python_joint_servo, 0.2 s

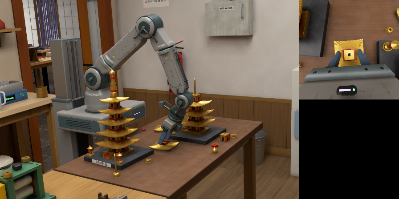R joints -3 47 4 116 -4 47 4, 388 36 34, -50 -5 -87, -10 100 0, 55. Torso joints 529. Base. Camera 1373 -1442 631, -56 80 -22, 82 57 -6
arm.servo_j([-0.046, 0.819, 0.074, 2.026, -0.064, 0.824, 0.069])
arm.gripper.move(0.055)
torso.move(0.529)
base.move(0.000, 0.000, 0.000)

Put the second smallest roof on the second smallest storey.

arm.servo_j([-0.046, 0.822, 0.074, 2.025, -0.064, 0.818, 0.069])
